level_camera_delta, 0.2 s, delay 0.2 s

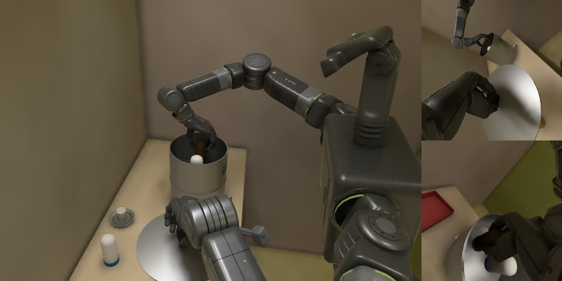R -10 630 956, -1 100 -1, 97 1 23, 34, tips 15 24 124, 20 73 125, 3 73 126, -12 65 121, -27 67 110. L -33 546 473, -33 94 9, -2 9 -100, 18, tips 13 -32 124, 21 -64 125, 4 -66 125, -12 -60 122, -28 -63 110. Base. Camera 854, 2 54 84, 100 -4 0

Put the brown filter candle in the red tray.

R500492501500523500485t503542481i499473491m501481494r500500500l500500500 L500500500500500500485t502489497i500509497m500502499r500500500l500500500 B500500500
